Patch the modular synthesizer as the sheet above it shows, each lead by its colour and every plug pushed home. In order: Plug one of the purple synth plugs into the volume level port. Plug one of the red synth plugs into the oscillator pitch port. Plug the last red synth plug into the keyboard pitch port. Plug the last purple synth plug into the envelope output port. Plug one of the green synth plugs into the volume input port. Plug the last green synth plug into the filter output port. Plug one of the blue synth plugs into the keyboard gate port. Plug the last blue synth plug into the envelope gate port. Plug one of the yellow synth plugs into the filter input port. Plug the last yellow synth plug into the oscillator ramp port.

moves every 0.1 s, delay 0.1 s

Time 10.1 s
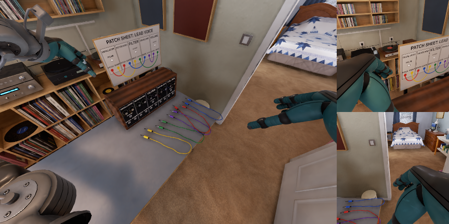C549 R558552291471580552583494555096t515488623i521606624m504606625r487607622e599563192 L424549347534584543562514423096t515512623i521394624m504394625r487393622e355562272 E544549

hold
B501500502
B504500508
B509500516
B514500525
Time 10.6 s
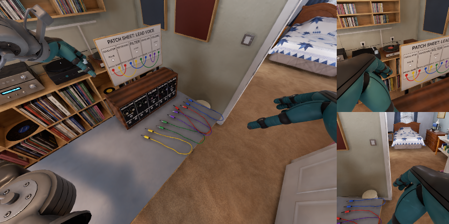C549 R558552291471580552583494555096t515488623i521606624m504606625r487607622e598563191 L424549347534584542562514423096t515512623i521394624m504394625r487393622e355562272 E544549

B519500533
B523499541
B528498548
B532497554
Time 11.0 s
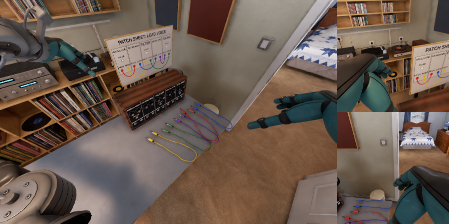C549 R558552291471580552583494555096t515488623i521606624m504606625r487607622e597563188 L424549347534584543562514423096t515512623i521394624m504394625r487393622e355562273 E544549

B536495560
B540493566
B544490572
B547487576
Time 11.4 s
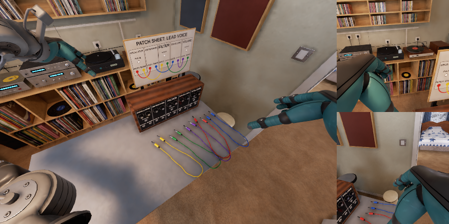C549 R558552291471580552583494555096t515488623i521606624m504606625r487607622e596563187 L424549347534584543562514423096t515512623i521394624m504394625r487393622e355562274 E544549

B548484579
B549480581
B550476583
B550472585
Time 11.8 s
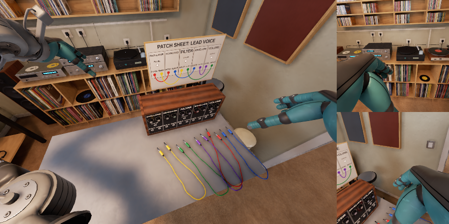C549 R558552291471580552583494555096t515488623i521606624m504606625r487607622e595563187 L424549347534584543562514423096t515512623i521394624m504394625r487393622e355562275 E544549

B548469585
B545467585
B542466583
B538464581
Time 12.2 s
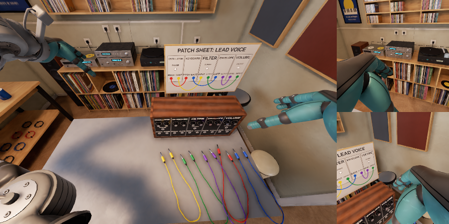C549 R558552291471580552583494555096t515488623i521606624m504606625r487607622e595563187 L424549347534584543562514423096t515512623i521394624m504394625r487393622e354562275 E544549

B533463577
B530464573
B526466569
B521468564
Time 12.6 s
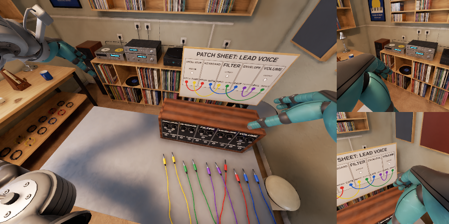C549 R558552291471580552583494555096t515488623i521606624m504606625r487607622e596563189 L424549347534584543562514423096t515512623i521394624m504394625r487393622e355562275 E544549

B517471558
B514474552
B511477545
B508481537
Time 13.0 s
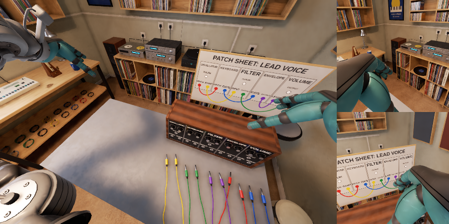C549 R558552291471580552583494555096t515488623i521606624m504606625r487607622e597563190 L424549347534584543562514423096t515512623i521394624m504394625r487393622e355562274 E544549

B506485529
B504489521
B502493513
hold
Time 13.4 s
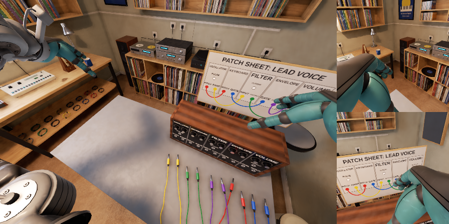C549 R558552291471580552583494555096t515488623i521606624m504606625r487607622e598563191 L424549347534584543562514423096t515512623i521394624m504394625r487393622e355562273 E544549

hold
hold
E490504
E466513
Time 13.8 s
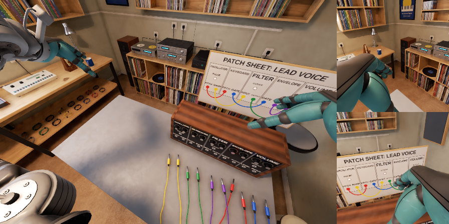C549 R558552291471580552583494555096t515488623i521606624m504606625r487607622e599563192 L424549347534584543562514423096t515512623i521394624m504394625r487393622e355562272 E544549

E432527
E399540
E377549
E369551
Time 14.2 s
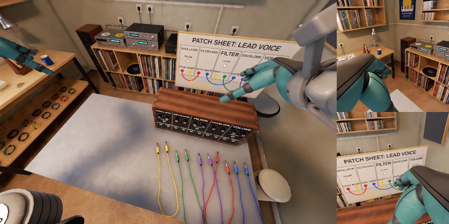C555 R538549307457580542564494577096t515488623i521606624m504606625r487607622e605561224 L393547322520584550582514444096t515512623i521394624m504394625r487393622e349560230 E527556

E379547
E405537
E441523
hold
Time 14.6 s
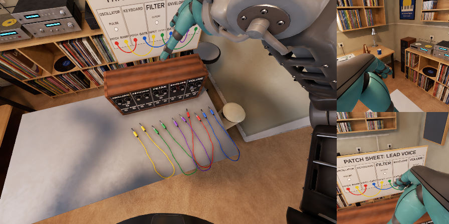C566 R497546320443580517520494598096t515488623i521606624m504606625r487607622e596558278 L363544265494584554598514489096t515512623i521394624m504394625r487393622e367556163 E499567

hold
hold
hold
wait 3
Li499500500m500507500r500502500
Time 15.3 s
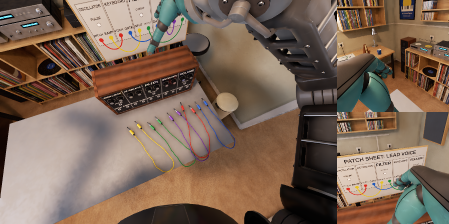C568 R492546320442580513514494599096t515488623i521606624m504606625r487607622e593557284 L361543256490584553599514496096t515512623i521394624m504394625r487393622e372556155 E495568

Li497500500m500533494r500520501
Li495500500m501555473r501551487
Lm502549457r502561457
Li497500500m501525462r502539448
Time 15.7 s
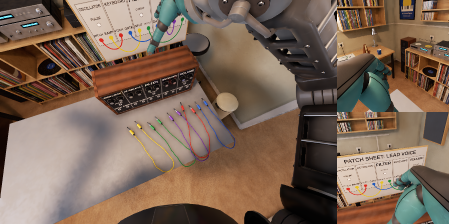C568 R492546320442580513514494599096t515488623i521606624m504606625r487607622e593557284 L361543256490584553599514496078t515512623i517395624m505442607r488435615e372556155 E495568

Lr502513465
Lm501502493r501501489
Lm501501495r500500494
hold
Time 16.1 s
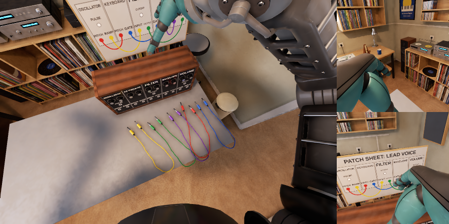C568 R492546320442580513514494599096t515488623i521606624m504606625r487607622e593557284 L361543256490584553599514496071t515512623i515395624m506457578r490460570e372556155 E495568

Ri499500500m500493500r500499500
Ri497500500m500467494r500480501
Ri495500500m501445473r501448487
Rm502451457r502439457
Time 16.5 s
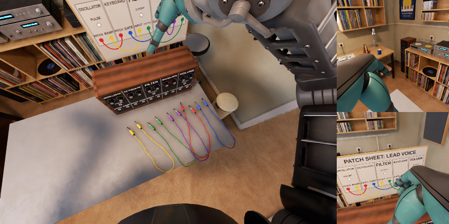C568 R492546320442580513514494599091t515488623i519606624m504582622r487592623e593557284 L361543256490584553599514496071t515512623i515395624m507457575r490460566e372556155 E495568

Ri497500500m502475462r502461448
Rm501493480r502488463
Rm500498493r501498488
Rm500499495r500500495
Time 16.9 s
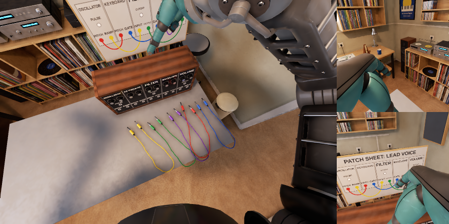C568 R492546320442580513514494599072t515488623i515605624m506544579r490540569e593557284 L361543256490584553599514496071t515512623i515395624m507457575r490460566e372556155 E495568

R502500500t500505501i500491501m500500496 L500501501500500499500t500495501i500509501
R509503502497501501500t500512502i500484500 L499504506502502495500t500488502i500516500
R519506504494503502500t500514501i500485496 L498509513504505489500t500486501i500515496
R533511506489506503500t500511498i500486487 L498516522507509481500t500489498i500514487
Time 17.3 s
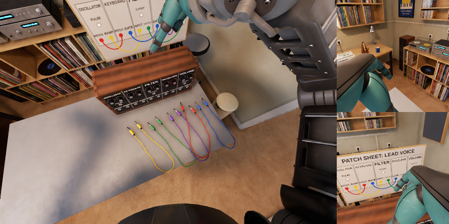C568 R494546320441580511515497599056t515496625i515591624m506544574r490540566e594558284 L361544258496583555599509494056t515504625i515409624m507457575r490460566e371556155 E495568

R545516507484508505500t500510492i501488484 L497522529509511474500t500490492i501512484
R552521507479512508500t500512484i501490488 L497526535511511468500t500488484i501510488
R554526508475515510500t500510485i501491495 L497529538513510465500t500490485i501510495
R549528507473518511500t501511490 L497531539515508464500t501489490
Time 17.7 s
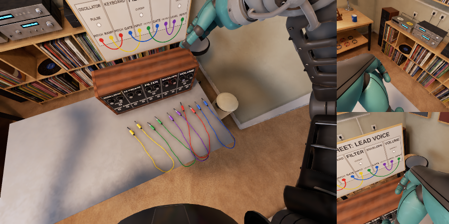C568 R513554323434576501528524593032t516513613i516575608m506544574r490540566e606564278 L361554272536568564593472477031t516487613i516425608m507457575r490460566e370561157 E495568

R543527506473520511500t501511496i500495500 L498533538516505463500t501489496
R536526505474521512500t501509498i500496500 L500534538517501463500t501490498i500504500
R531526505475521512500t500502499 L501534537517498463500t500498499e497519507
R527526504475522511500t500499500i500498500 L503534535517494464500t500501500i500502500e497520507
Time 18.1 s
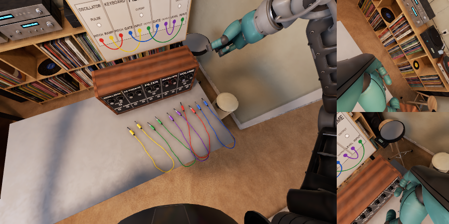C568 R530565325421561495544562565016t517525606i517568608m506544574r490540566e617571270 L362566288566523572566436460015t517475606i517432607m507457575r490460566e368567159 E495568

R524525504475523510500t500501500 L504534533516490464500t500499500e498517505
R521525503476523510500t500501500 L505534530514486464500t500501500e498514506
R519524503476523510500t501503499i501495498m500500499r500500499 L507534528512483465500t501497499i501504499m500500499r500500499e497513509
R518524503476524510500t501502500i500499500m501500500r501500500 L509532526509481465500t501498500i500500501m500499500r500500501
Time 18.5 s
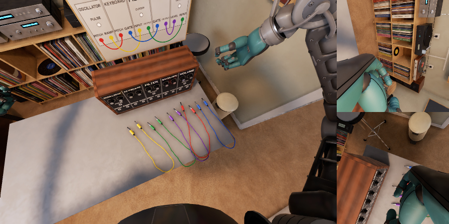C568 R539575326412547504547586522015t517525606i517567608m506543574r490540566e623576264 L363578303552473581534420451015t517475606i517433607m507457574r490460566e367575163 E495568

R517523504476524509500t501504499i501497499m500500499r500500499 L510530523506480465500t500496499i500503499m500500499r500500499
R515523503476524508500t500500501i500502501m500500501r500500501 L511528519503480465500t500500501i500498501m499500500r500500501
R513523503477525508500 L512527516501479465500i500498500
R513523504477525508500i499502501 L512526512497479465500t500501501m500500501e489484528
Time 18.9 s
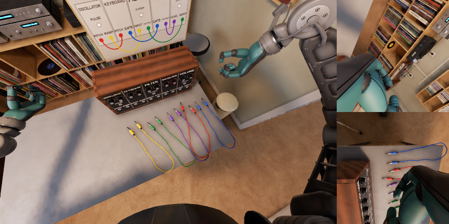C568 R546584329410539521534591475012t517528606i518566607m506543574r490540566e626579259 L365589312507450586505414450012t517473606i518434608m506457574r490460566e364576169 E495568

R513522504477525508500 L512525508493480466500
R512522504477525507500 L512522504488482467500
R511522505477525507500 L513519501485484467500
R510521505478525506500r500500499e502504496 L514515496482486468500e497488515
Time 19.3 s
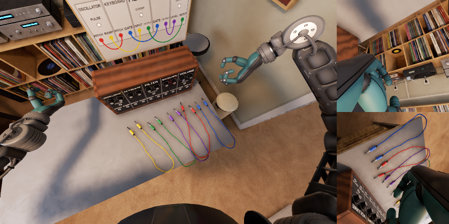C568 R552594331417539540507578438014t517527607i517567608m506543574r490540567e629581254 L369600315461469587474413457013t517473607i517433608m506457575r490460566e360570180 E495568

R510519505479524506500e504502493 L515512491481489469500e498487510
R508519505480523506500 L517510486480493470500
R508518505481522505500 L518507482481496471500
R507518506481522505500 L520505478481498471500
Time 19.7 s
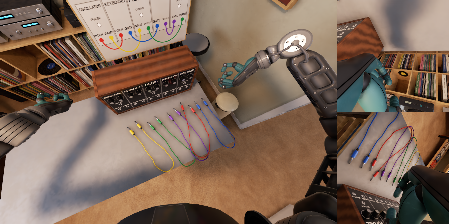C568 R556603334430547554475555420014t517527607i517567608m506543574r490540566e631583251 L375607311445514582442423474014t517473607i517433608m506457575r490460566e359565184 E495568

R507517507481523505500 L523503473482500470500
R507519507480523505500 L528501468483503468500
R507520508479524505500 L535500463484505466500
R507520508479525505500 L541500461486506465500
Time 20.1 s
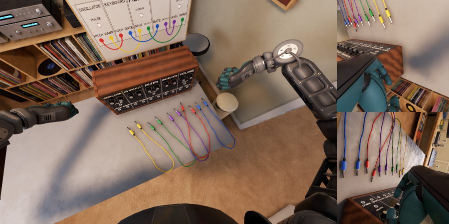C568 R560611337446559560445528422014t517527607i517567608m506543574r490540566e632585250 L387610298462556574413451492014t517473607i517433608m506457575r490460566e360563179 E495568

R506518509480524505500 L545499466490506467500e506506479
R505516508483521504500 L544499473494505472500
R503512507488516503500 L534499483497503480500
R502508504492510502500 L523500490498502487500
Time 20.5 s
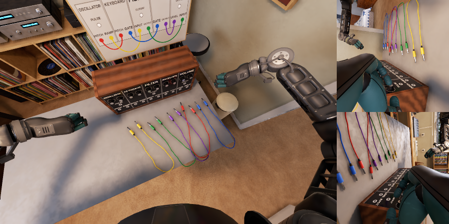C568 R563619341461572557420504440014t517527607i517567608m506543574r490540566e631586249 L406610285497574568400492504014t517473607i517433608m506457575r490460566e363564170 E495568

R501504502496505501500 L511501496
L503501499500500498500
L500500500
hold
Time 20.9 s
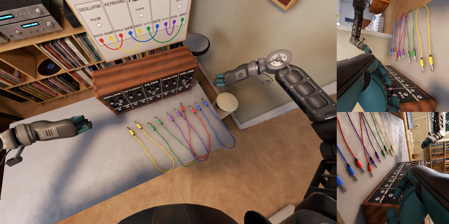C568 R563620341464575556416500446014t517527607i517567608m506543574r490540566e631586249 L411610283503574567400500505014t517473607i517433608m506457575r490460566e363565169 E495568

R497502498
R486508492500498500500
R474516484499497499500
R464522478499497499500
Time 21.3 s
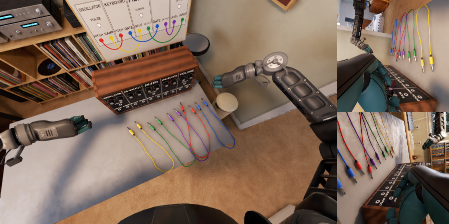C568 R559623339463575555417500444014t517527607i517567608m506543574r490540566e631587249 L411610283504574567400500505014t517473607i517433608m506457575r490460566e363565169 E495568

R460524475499496499500
R458525474499496499500
R457525475499496499500
R457526474499495499500
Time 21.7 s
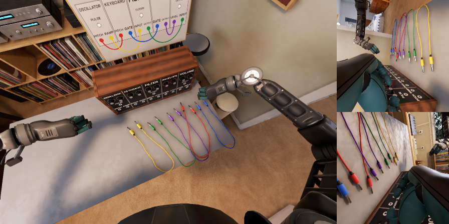C568 R542633329462576552420501440014t517527607i517567608m506543574r490540566e630591249 L411610283503574567400500505014t517473607i517433608m506457575r490460566e363565169 E495568

R458525474499495498500
R458526474498496498500
R459525475499496499500
R465521478499496499500
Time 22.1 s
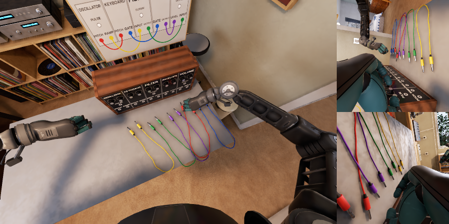C568 R524644318460578548424501435014t517527607i517567608m506543574r490540566e625597253 L411610283503574567400500505014t517473607i517433608m506457575r490460566e363565169 E495568

R474515484
R486508492
R496503497500499500500
hold
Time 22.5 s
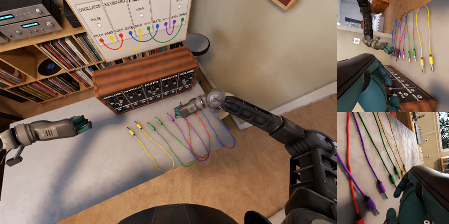C568 R515650312459579546426501433014t517527607i517567608m506543574r490540566e621601256 L411610283503574567400500505014t517473607i517433608m506457575r490460566e363565169 E495568

hold
hold
R500502500
R499512501500499500500
R498523502499498500500
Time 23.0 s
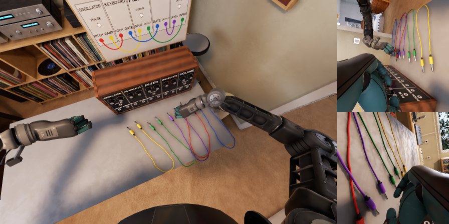C568 R515650312459579546427501432014t517527607i517567608m506543574r490540566e620602256 L411610283503574567400500505014t517473607i517433608m506457575r490460566e363565169 E495568

R497528502499498500500
R497526502500498500500
R499520501500499500500e495505502
R500514500t500505500i500495500
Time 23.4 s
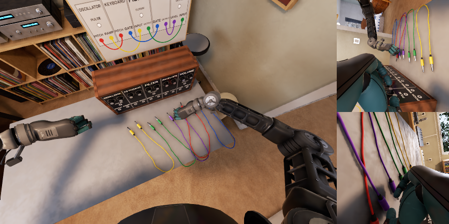C568 R514660313458579544429501430014t517527607i517567608m506543574r490540566e617606256 L411610283503574567400500505014t517473607i517433608m506457575r490460566e363565169 E495568

R500508501
R500507500i501495500
Rt503502500i501495500
Ri501495500
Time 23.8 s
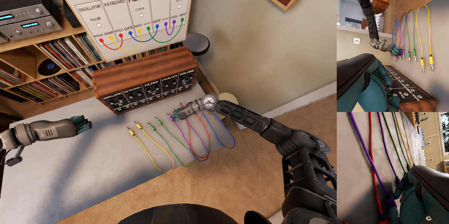C568 R513664313458579545429501430007t514531606i518562608m506543574r490540566e616606257 L411610283503574567400500505014t517473607i517433608m506457575r490460566e363565169 E495568

Rt503502500i500495500
Rt503503500i500495500
R501503498t504504500i500499499
Rt504503498i501496497m500500499
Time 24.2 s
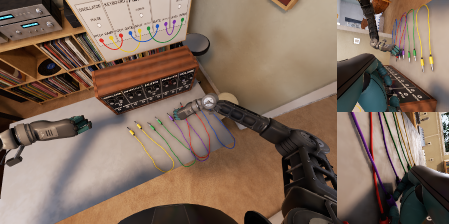C568 R513664313458579545429502430003t514533606i518557609m506543574r490540566e616607257 L411610283503574567400500505014t517473607i517433608m506457575r490460566e363565169 E495568

Rt505508496i502492495m500500497r500500497
Rt504511494i502488493
Rm500500497r500500497
Rt504512493i503487493m500500497r500500497
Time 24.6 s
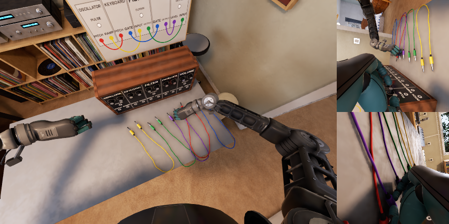C568 R513664314458579544429501430002t515533607i519557608m506543572r490540563e616607257 L411610283503574567400500505014t517473607i517433608m506457575r490460566e363565169 E495568

Rm500500497
R501501498m500500497r500500497
R502493498
R502482499499501501500m500500497r500501497
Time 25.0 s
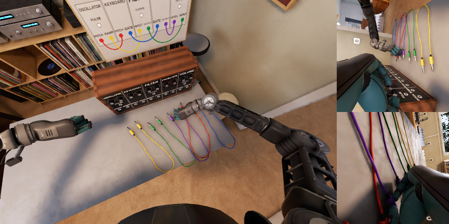C568 R513664313458579544429501430002t515533607i518557608m507544568r490540560e616606257 L411610283503574567400500505014t517473607i517433608m506457575r490460566e363565169 E495568

R505468502500504501500t502511494i502490494m500500497
R507461506500507500500t501507496i501493497m500500497r500501498
R508466513499511499500t501506496i501494497m500501498r500501499
R507477520498514499500m500501498r500501499
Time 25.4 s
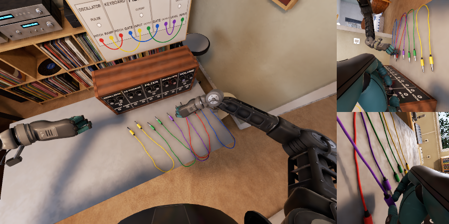C568 R515652314460579546425500434002t516533607i518557608m507544565r490541557e620602256 L411610283504574567400500505014t517473607i517433608m506457575r490460566e363565169 E495568

R505488526498516499500t501506497i501493496r500501499
R505496529498517499500t501503499i501496498m500501499r500501499
R505503530498515499500t500501502i500500502m500499512r500498510
R504508529499512499500t500501502
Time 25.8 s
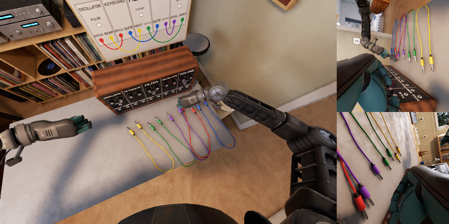C568 R518646324472581551412500452000t517539604i520551605m507545563r490543556e620598258 L411610283503574567400500505014t517473607i517433608m506457575r490460566e363565169 E495568

R504514526t500503502
R502512517500502500500t500504501
Rt500501499i500498499
Rt500502498i500496498m500500497r500500498
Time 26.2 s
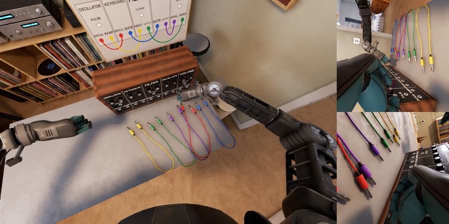C568 R520650335478582553407500462000t517540607i519552608m507543575r490540566e616600261 L411610283503574567400500505014t517473607i517433608m506457575r490460566e363565169 E495568

R501500499t501502498r500500497
R498500494t501501499i500499499
R495500482502498501500t500495500i499506500m500500501r500500501
R493500473503497501500t500489500i498513500r500500502
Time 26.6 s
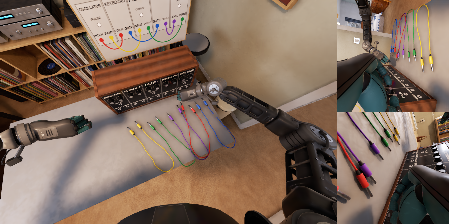C568 R520650334478582553407500462000t517540606i519551608m507543572r490540563e616600261 L411610283503574567400500505014t517473607i517433608m506457575r490460566e363565169 E495568

R493501469503496501500t500488501i498515500m499500502r500500503
R492502470503496501500t500492502i499510500
R492507472502496501500t500497500
R494515478502497501500
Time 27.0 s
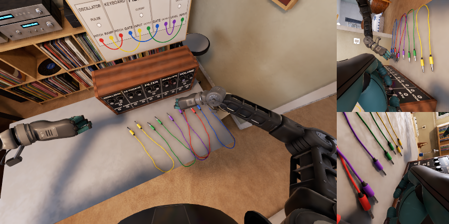C568 R517651322474579556409501458012t517528607i517566608m506543574r490540566e621600256 L411610283504574567400500505014t517473607i517433608m506457575r490460566e363565169 E495568

R497524487
R499526495
R499522499
R498516499
